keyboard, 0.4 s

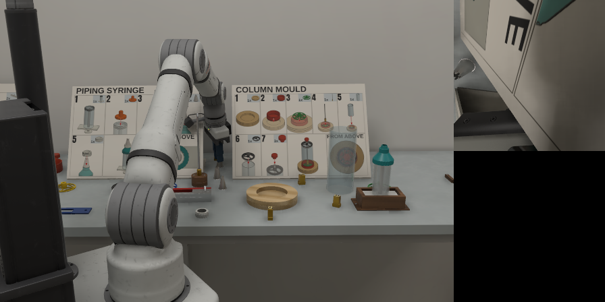R -33 509 1549, 6 98 21, -37 -17 91, 14. Base. Camera 1405, 0 30 95, 100 1 0

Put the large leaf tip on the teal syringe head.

> a1 r2 e1 j1 x4
